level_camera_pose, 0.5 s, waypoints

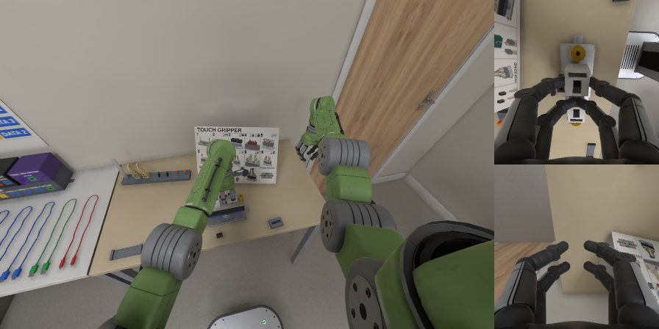R 280 622 621, 0 100 0, -98 0 -21, 22, tips 18 -19 146, 18 19 147, -18 19 146, -18 -19 146. L -83 665 433, 0 100 1, 22 1 -98, 28, tips 18 22 146, 18 -21 146, -18 -5 146, -18 5 146. Base. Camera 823, 0 74 67, 100 0 0
R570656405500600500402500479022t500500500i500500500m500500500r500500500 L479666358500600501522501402028t500500500i500500500m500500500r500500500 B500500500

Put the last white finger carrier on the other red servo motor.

R570656405500600501402500479022i500501500 L480668359501600501522501402013t500478491i500532486m500532480r500468480
